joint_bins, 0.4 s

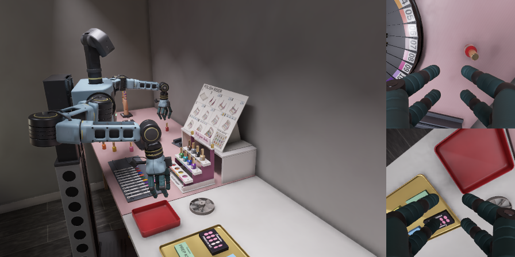R joints 82 126 -88 127 -91 77 112, 265 -504 940, 12 -4 -99, 34 94 0, 28, tips 19 -22 131, 19 22 131, -19 22 131, -19 -22 131. L joints 75 79 -84 76 -90 81 36, 445 540 882, -1 -2 -100, 78 63 -2, 26, tips 18 21 131, 19 -21 131, -19 -21 131, -19 21 131. Torso joints 683. Base. Camera 165 -1324 1458, 24 91 -33, 97 -26 -1

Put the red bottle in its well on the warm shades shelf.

128 128 128 128 128 128 128 63 128 128 128 128 128 128 128 128 128 128 128 128 129 115 114 87 139 116 92 58 128 128 128 128 128 128 128 128 128 128 128 128 128 128 128 128
